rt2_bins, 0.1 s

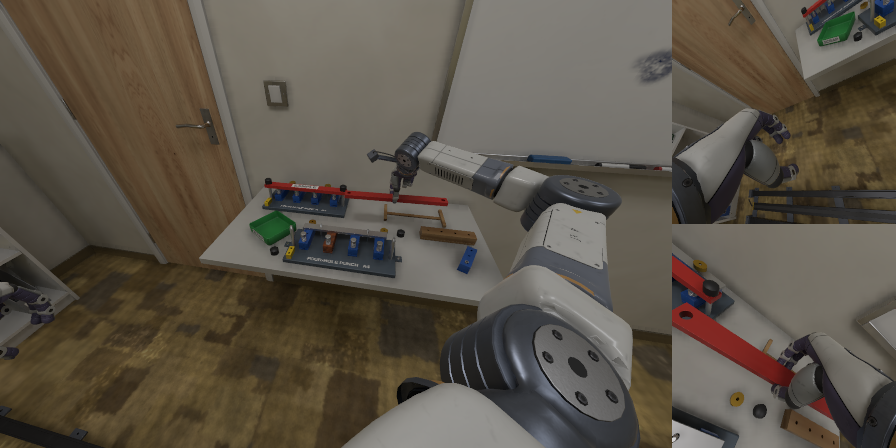R 501 -659 121, 0 0 -100, 63 -78 0, 27, tips 15 26 124, 24 68 125, 6 68 126, -10 43 56, -22 42 51. L 591 202 156, 0 0 -100, -84 54 0, 41, tips 15 -19 124, 24 -75 125, 7 -75 126, -10 -40 66, -21 -39 60. Base. Head -41 37. Camera 115 -57 527, 60 -52 -61, -66 -75 0

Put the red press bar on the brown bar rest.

0 127 107 126 128 128 128 222 128 128 128 128 128 128 128 128 128 128 128 128 128 128 128 128 128 128 128 128 128 146 128 128 128 128 128 128 128 128 128 128 128 128 128 128 128 128 128 128 128 128
